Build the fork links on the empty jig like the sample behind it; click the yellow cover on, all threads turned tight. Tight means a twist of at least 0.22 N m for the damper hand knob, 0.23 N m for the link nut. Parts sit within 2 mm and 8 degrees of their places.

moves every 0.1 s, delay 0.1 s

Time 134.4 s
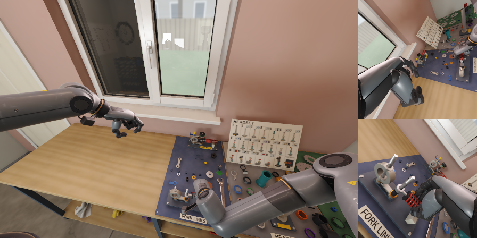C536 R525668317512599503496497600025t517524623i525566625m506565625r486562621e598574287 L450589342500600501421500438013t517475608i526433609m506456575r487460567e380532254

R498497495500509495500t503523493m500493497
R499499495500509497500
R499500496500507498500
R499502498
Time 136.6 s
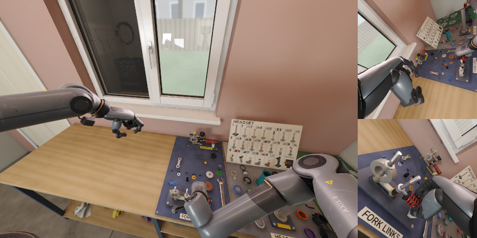C536 R525670314522598500512498599025t517524623i525566625m506565625r486560621e591579290 L450589342500600501421501438013t517475608i526433609m506456575r487460567e381532254

R500500500
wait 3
Rt503521494i499487496m500494498r500499500
Rt501510498i500494498m500497499
Rt500499500i500501500m500501500r500501500
Rt500499500
Rt500499500i500502500m500502500r500502500
Rt500499500i500502500m500502500r500503500
Rt500497500i500504500m500504500r500504500
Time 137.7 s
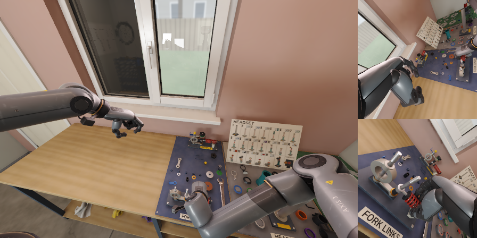C536 R525670314522598500512498599029t517522624i525568625m506567625r486562621e591579290 L450590342500600501421501438013t517475608i526433609m506456575r487460567e381532254

Rt500494500i501507500m500507500r499512500
Rt500496500i501505500
Rt500499500
Rm500502500
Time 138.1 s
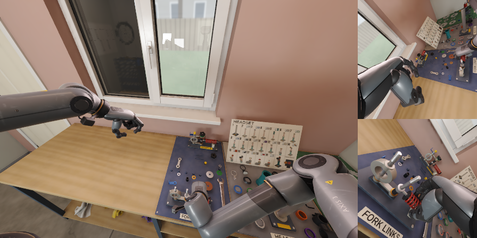C536 R525670314522598500512498599040t517517624i526574625m506573625r485573621e591579290 L450590342500600501421501438013t517475608i526433609m506456575r487460567e381532254

R502494501500498500500 L506504500
R505485502500496501500t500501500 L513511500t500499500i500501500
R513477506500492503500 L521522501499500500500
R522474510500488505500 L527532501
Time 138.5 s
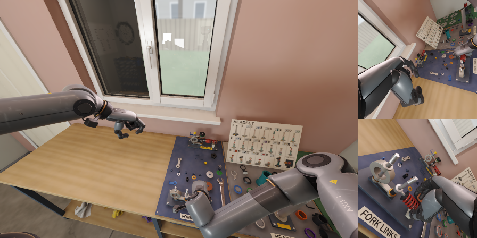C536 R526667315521598500509498600039t517518624i526574625m506575625r485574621e593577290 L452592342500600501421501438013t517474608i526433609m506456575r487460567e380534256

R528474512499484505500e540458474 L531539501498501499500t500499500
R529476511499482506500e538459468 L532543501498501499500
R529478510499482506500 L531544501498500499500
R529480509498483506500 L531544501498500498500
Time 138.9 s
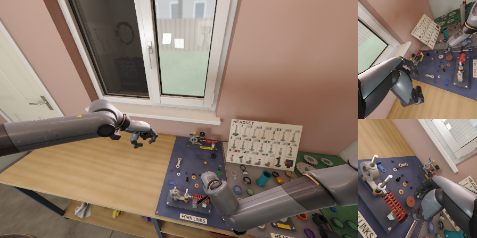C536 R536656319513599504487498599039t517519624i526574625m506575625r485574621e608561279 L464608343501600497421499439012t517473608i526434609m506456575r487460567e379547269

R531480508497483505500 L531544501497501498500
R533480507497482505500 L530544501497501499500
R537478506497483505500 L530544502498501499500
R542476504497484505500e510472459 L530544502498501499500
